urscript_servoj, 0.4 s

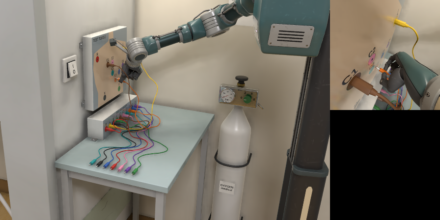R joints 45 54 -65 79 22 -76 138, 591 -448 180, 41 -4 -91, -8 -100 1, 0, tips 18 35 107, 20 55 108, 7 45 62, -10 43 56, -22 42 51. Torso joints 903. Base. Camera 222 1074 656, 11 -93 -36, -99 -13 4
servoj([0.7798, 0.9443, -1.1364, 1.3744, 0.3832, -1.3323, 2.4084])
rq_move(254)
set_thumb([0.018, 0.035, 0.107])
set_index([0.020, 0.055, 0.108])
set_middle([0.007, 0.045, 0.062])
set_ring([-0.010, 0.043, 0.056])
set_little([-0.022, 0.042, 0.051])
set_torso([0.903])
set_base([0.000, 0.000, 0.0000])

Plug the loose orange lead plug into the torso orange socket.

servoj([0.7853, 0.9334, -1.1353, 1.3535, 0.3820, -1.3245, 2.4005])
rq_move(255)
set_thumb([0.020, 0.047, 0.101])
set_index([0.021, 0.042, 0.100])
set_middle([0.007, 0.045, 0.063])
set_ring([-0.010, 0.044, 0.055])
set_base([0.000, 0.000, -0.0002])
